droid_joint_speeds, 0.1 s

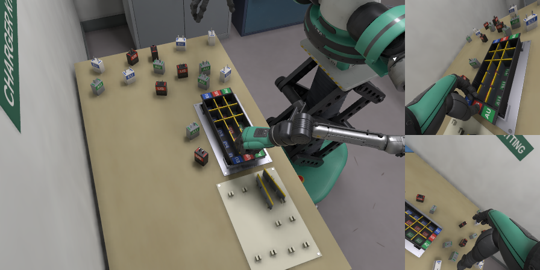R joints 116 52 -73 121 80 -97 67, 451 -128 1132, 0 0 -100, 100 0 0, 96, tips 15 -12 123, 21 106 124, 4 106 125, -13 107 122, -28 104 102. L joints 55 76 -56 117 83 -45 -8, 486 220 876, 7 -7 -100, -71 69 -10, 15, tips 15 -32 125, 23 -61 126, 6 -62 126, -10 -40 66, -21 -39 60. Torso joints 220. Base. Camera 857 701 1751, -24 -54 -80, -92 40 0

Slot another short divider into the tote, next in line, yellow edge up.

[0.00, 0.00, 0.00, 0.00, 0.00, 0.00, 0.00, 0.00, 0.000, 0.000, 0.000, 0.000, 0.000, 0.000, 0.000, 0.000, 0.000, 0.000, 0.000, 0.000, 0.000, 0.000, 0.000, -0.13, 0.37, 0.01, 0.14, -0.54, 0.21, 0.89, 0.85, 0.000, 0.000, 0.000, 0.000, 0.000, 0.000, 0.000, 0.000, 0.000, 0.000, 0.000, 0.000, 0.000, 0.000, 0.000, 0.000, 0.000, 0.000, 0.00]
